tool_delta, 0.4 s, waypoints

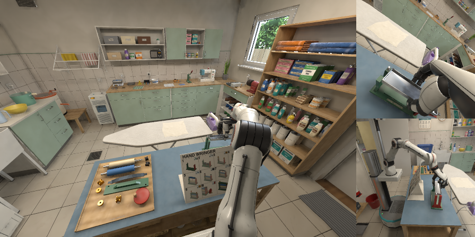R 361 625 741, 2 99 -17, -12 17 98, 51, tips 21 31 176, 34 103 178, 9 103 178, -14 60 79, -31 60 72. Base. Camera 816, 0 53 85, 100 0 0

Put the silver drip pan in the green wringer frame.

R501515589498500500485t501515497i499492499m500492498r500500500l501500500 B500500500
